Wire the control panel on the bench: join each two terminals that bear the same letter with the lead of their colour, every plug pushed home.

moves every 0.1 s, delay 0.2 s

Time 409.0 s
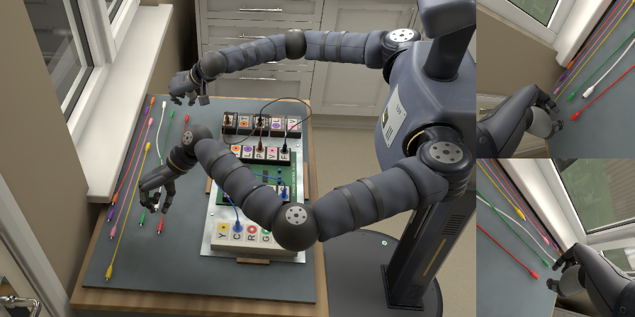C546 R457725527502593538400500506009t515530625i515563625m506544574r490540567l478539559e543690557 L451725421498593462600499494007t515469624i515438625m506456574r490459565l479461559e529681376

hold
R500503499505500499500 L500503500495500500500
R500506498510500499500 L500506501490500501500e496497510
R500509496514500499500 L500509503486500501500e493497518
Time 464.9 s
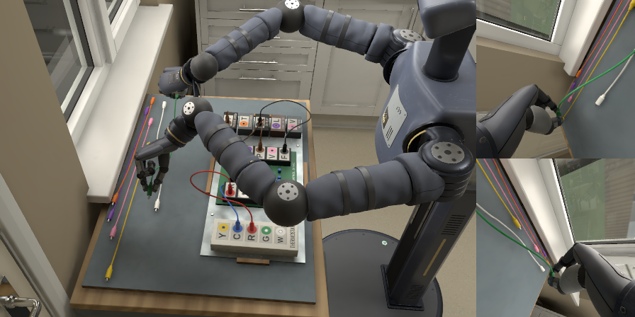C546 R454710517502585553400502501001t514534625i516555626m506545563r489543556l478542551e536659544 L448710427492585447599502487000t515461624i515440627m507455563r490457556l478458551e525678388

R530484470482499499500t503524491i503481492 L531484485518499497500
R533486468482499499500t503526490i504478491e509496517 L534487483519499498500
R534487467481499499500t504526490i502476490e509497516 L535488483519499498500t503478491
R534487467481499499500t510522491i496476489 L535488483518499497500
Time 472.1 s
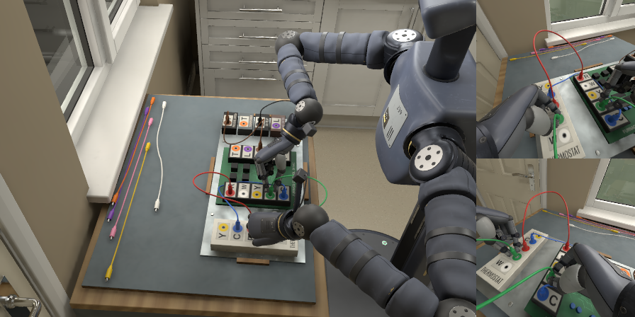C546 R522728442504586449400500492000t515535625i516555626m506545562r489543556l478542551e539688550 L518728411514586550599488493000t505462623i517446625m507455562r489457556l478458551e590679325

hold
hold
hold
Li500521490
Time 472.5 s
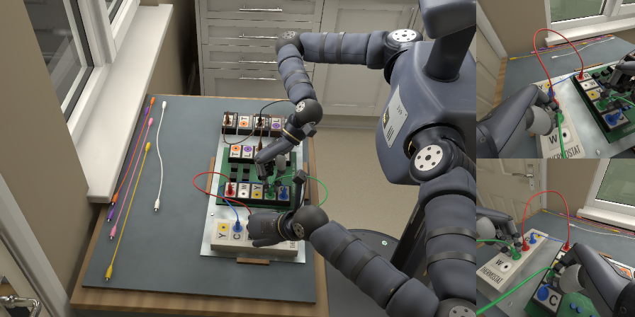C546 R522729442504586449400500492000t515535625i516555626m506545562r489543556l478542551e539688550 L519729411514586550599488493000t509461624i520445626m507455562r489457556l478458551e590679325

hold
hold
hold
hold
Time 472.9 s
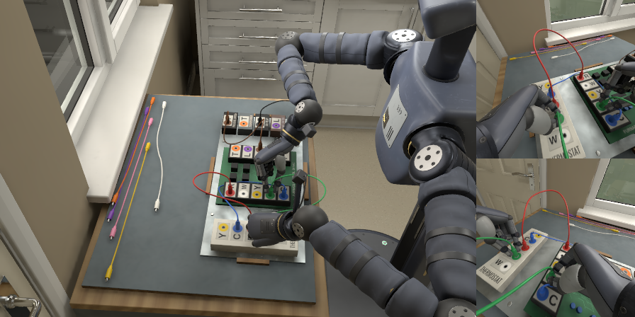C546 R522729442504586449400500492000t515535625i516555626m506545562r489543556l478542551e539688550 L518729411514586550599488493000t509463624i516444626m507455562r489457556l478458551e590679325

hold
hold
hold
R501502500 L501503500t510479492i503518493
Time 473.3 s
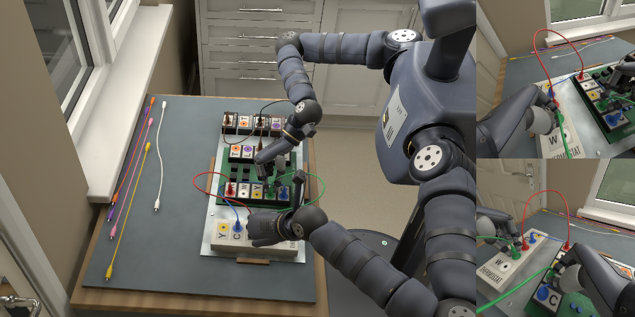C546 R522729442504586449400500492000t515535625i516555626m506545562r489543556l478542551e539688550 L518729411514586550599488493000t509463624i516444626m507455562r489457556l478458551e590679325

R501500500t502521493i504480492m500499502r500499501l501499501 L501501500t504491498i501508498
R500500500t500508497i501494497m500499506r501498504l501497503 Lt500501500i500499500
R500499500t500497499i499506499m500499510r500499506l501498507 L500501500t500502500i500499500
Rt500495499i499509499r500498508l500499504 Lt501503500i500498499
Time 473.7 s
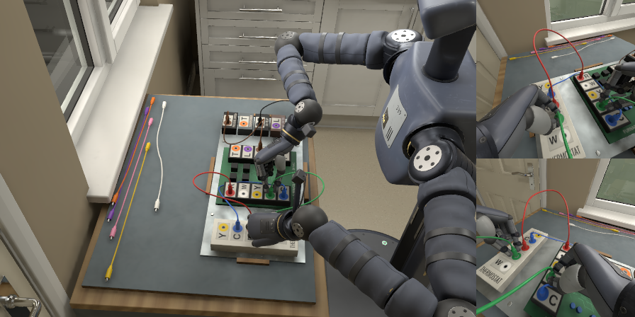C546 R522729442504586449400500492000t515535625i516555627m506545563r490542557l478541552e539688550 L518728411514585550599488493000t509463624i516443626m507455562r489457556l478458551e590679325

Rt500495500i499508499m500500505l500500502 L500500500t500504500i499497500
R499499504t500496500l500500502 L499499497t503507500i499493499m500501504r500502504l501502502
R499498508t500497500i500501500m500500502 L498498493t504505500r500501504l500501503
R499497513r500500501e505493513 L496497488t505502500i500497500m500501508r500502507l501502506
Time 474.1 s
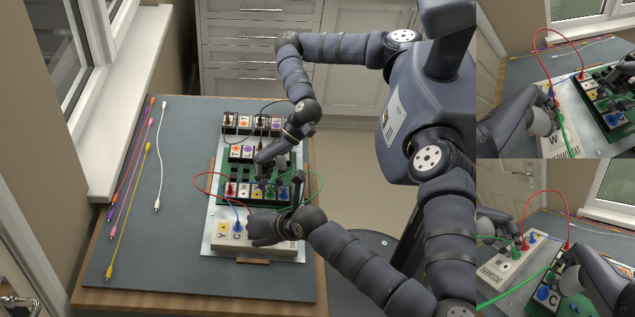C546 R522729442504586449400500492008t515530624i515564625m506544573r490540565l478539557e539688549 L518729411515586550599487493005t509468624i515440626m507455563r490457556l478458551e590679325

R499496516501499500500l501500501 L496496485499501501500l500500504
R500496514504496501500l501500501 L497495486497504502500i500501500r500499503l500500502
R501495510507494502500 L498495490494508504500t501499500m500500502r500500502l500500502
R501494508509492503500 L499495492492511506500m499500502r500500502
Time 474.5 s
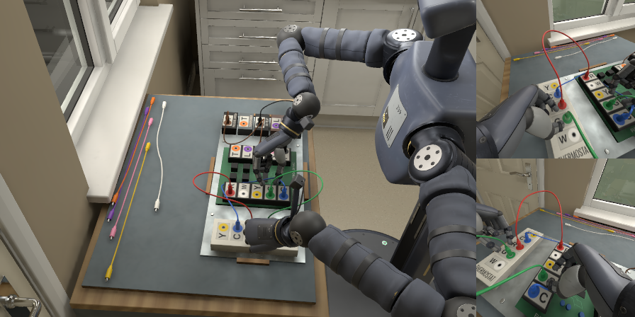C546 R521727448505587451400500491010t515529624i515564625m506544574r490540566l478539559e541685555 L517727405515586548599488491010t514471624i515435626m507457571r490459563l478460557e592676324

R501495506510491503500 L500495494491513506500m499500502r500501502
R501494506511491504500t499500500 L501494495491513506500m500500502l501500501
R501494506511491504500 L501494495490513507500
R502494505511490504500 L501494495490513507500
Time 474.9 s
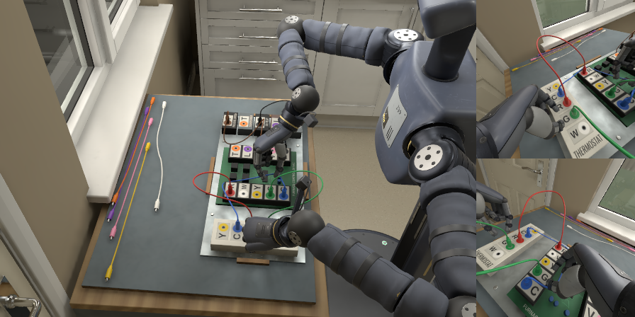C546 R522725451506593463402498479010t516529624i515564625m506544575r490540566l479539559e541679556 L516725401514593535597494476009t515470624i515436626m506457573r490460565l478460558e593675324

R502494506511490503500t496499500 L501494495491514507500l500501501
R502495507511490503500t494499500e499478497 L501494495491514507500
R502495508511491504500t492498500e499480496 L501494496490513507500e500499500
R502494508511491504500t490496501e499483496 L502494496490513506500
